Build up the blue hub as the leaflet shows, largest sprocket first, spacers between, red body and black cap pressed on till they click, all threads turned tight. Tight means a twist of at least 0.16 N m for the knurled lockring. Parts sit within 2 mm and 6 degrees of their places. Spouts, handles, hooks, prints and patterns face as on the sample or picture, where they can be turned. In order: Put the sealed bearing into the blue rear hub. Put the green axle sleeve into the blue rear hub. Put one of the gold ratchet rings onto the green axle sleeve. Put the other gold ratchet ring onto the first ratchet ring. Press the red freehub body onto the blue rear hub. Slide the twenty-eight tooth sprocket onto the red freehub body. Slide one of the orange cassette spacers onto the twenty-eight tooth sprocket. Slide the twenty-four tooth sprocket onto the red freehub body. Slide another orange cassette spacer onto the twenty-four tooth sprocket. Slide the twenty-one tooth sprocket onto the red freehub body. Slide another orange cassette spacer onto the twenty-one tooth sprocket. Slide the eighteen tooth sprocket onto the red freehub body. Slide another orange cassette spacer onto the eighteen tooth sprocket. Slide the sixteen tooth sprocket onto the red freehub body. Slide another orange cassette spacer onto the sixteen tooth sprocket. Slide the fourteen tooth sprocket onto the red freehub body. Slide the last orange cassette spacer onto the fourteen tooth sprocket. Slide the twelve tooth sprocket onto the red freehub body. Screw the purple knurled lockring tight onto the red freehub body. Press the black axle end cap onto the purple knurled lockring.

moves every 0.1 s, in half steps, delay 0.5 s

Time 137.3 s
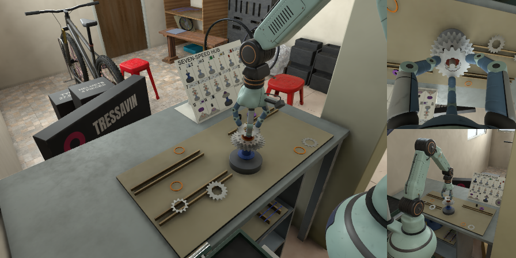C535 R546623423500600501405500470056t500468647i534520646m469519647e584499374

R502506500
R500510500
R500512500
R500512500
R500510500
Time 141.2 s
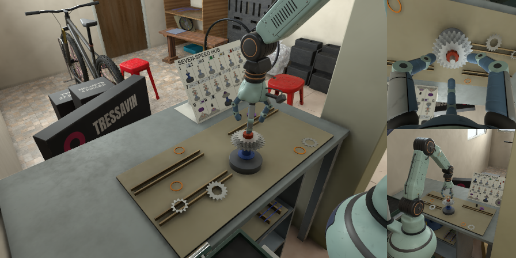C535 R546618423499600501405500470070t500457647i537521647m463521647e586497372

hold
Rt500500499
R500502500t500513500i490494500m510494500
R502502500
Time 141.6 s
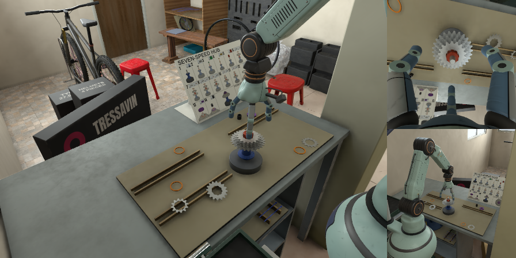C535 R546618423499600501405500470135t500425649i566538648m434538649e586497372

R508504502t500511500i491495499m508495499
R514508503500502500500t500507500i492495499m508496499
R517512506500504500500t500506500i491495500m508495500
R521514507500504500500t500505500i490494500m509495500
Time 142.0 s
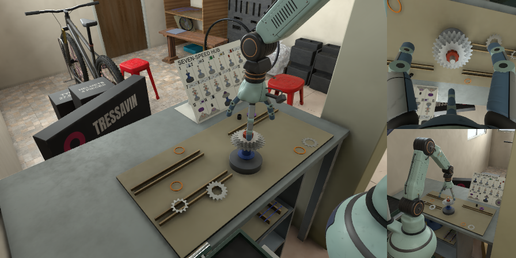C535 R546618423499600501405500470142t500417647i571541647m429541647e586497372

R527516506500506500500t500505500i490494500m509494500
R533520507500506500500t500507500i490494500m509495500
R537524510500506500500t500508500i490494500m509495500
R541526511500508498500t500508500i490494497m510494499
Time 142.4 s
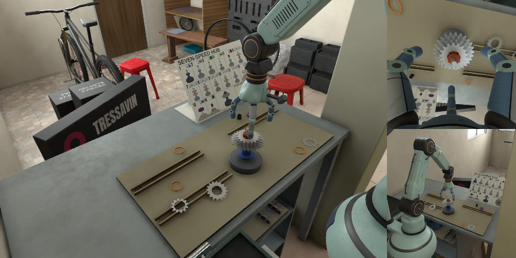C535 R547619424499600500404500470119t500432647i558534647m441534647e586497372

R541526511500508498500t500508500i490494493m510494496
R541526509500508500500t500508500i489494488m510494491
R541526509500508500500t500508500i495497494m511494487
R541524511500508500500t500511493i496498494m504498494
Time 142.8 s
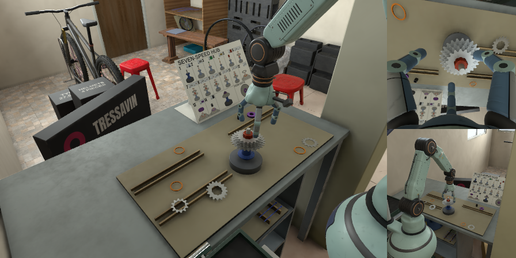C535 R553622425499600500403499474096t500440647i546527647m453527647e587497374

R541526511500508500500t500512489i497499496m503498494
R541526511500508498500t500512487
R541526509500506498500t500508496i497498498m504498497
R541526509500506500500t500505502i491495495m509495495
